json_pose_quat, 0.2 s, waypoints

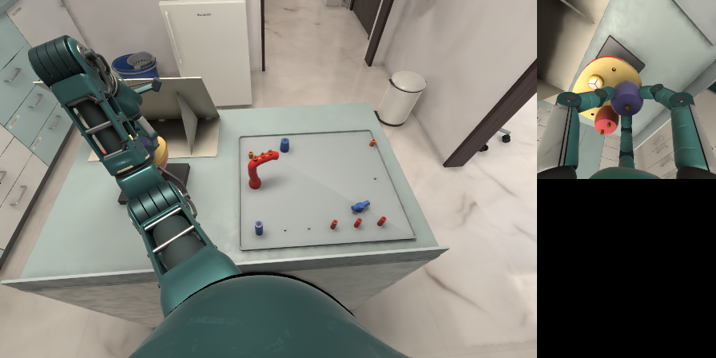R 548 262 1061, -4 -3 -100, -100 -5 5, 42, tips 0 -28 151, 25 15 151, -26 15 152. Base. Head -5 54. Camera 102 -6 1506, 58 -5 -81, -9 -100 0
{"arm": {"position": [0.548, 0.262, 1.061], "rotation": [0.025, 0.725, -0.688, -0.007], "gripper": 0.042, "thumb": [0.000, -0.028, 0.151], "index": [0.025, 0.015, 0.151], "middle": [-0.026, 0.015, 0.152]}, "base": [0.000, 0.000, 0.000], "head": [-0.086, 0.951]}

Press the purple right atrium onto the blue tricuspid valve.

{"arm": {"position": [0.548, 0.262, 1.053], "gripper": 0.027, "thumb": [0.000, -0.005, 0.140], "index": [-0.006, 0.000, 0.134], "middle": [0.006, -0.003, 0.133]}, "base": [0.000, 0.000, -0.001], "head": [-0.083, 0.951]}
